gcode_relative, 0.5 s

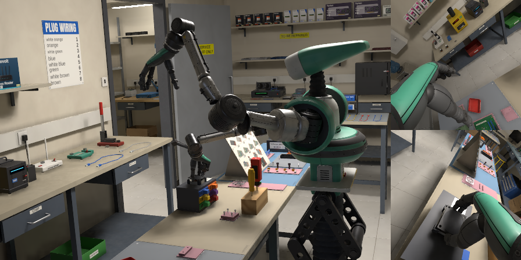R 597 -194 146, 15 -2 -99, -9 -100 1, 56, tips 15 11 124, 23 83 126, 6 82 125, -10 43 56, -22 42 51. L 482 332 624, 0 -1 -100, -100 1 0, 96, tips 15 12 123, 21 -106 124, 4 -106 125, -13 -107 122, -28 -104 102. Base. Camera -283 1816 763, 39 -90 -18, -92 -39 -6

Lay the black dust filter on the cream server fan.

T1 G91 G1 X1.7 Y0.4 Z-7.4 A0.7 B7.4 C0.0 S41.1
